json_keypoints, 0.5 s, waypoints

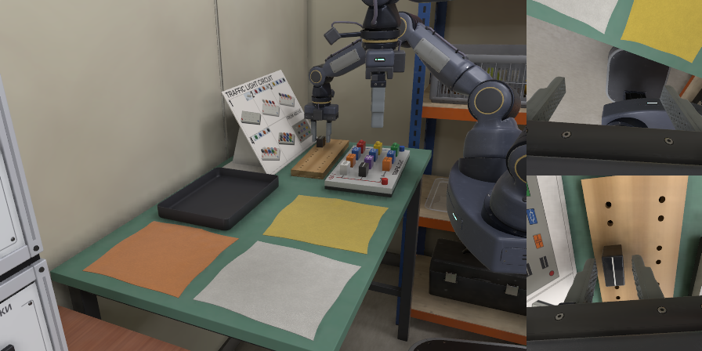R 539 -496 50, 0 0 -100, -98 20 0, 40. L 369 210 323, 0 0 -100, 0 -100 0, 110. Base. Camera 390 1112 550, 21 -91 -37, -98 -20 -4
{"right": {"points": [539.2, -495.5, 170.1, 568.7, -501.8, 50.2, 510.1, -490.1, 50.0]}, "left": {"points": [369.1, 209.6, 442.7, 368.9, 144.8, 322.6, 368.9, 274.8, 322.8]}, "base": [0.0, 0.0, 0.000]}

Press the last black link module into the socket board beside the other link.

{"right": {"points": [539.6, -495.1, 165.4, 568.7, -501.6, 45.4, 510.3, -489.1, 45.4]}, "left": {"points": [369.3, 210.1, 442.5, 369.1, 145.4, 322.4, 369.0, 275.4, 322.6]}}
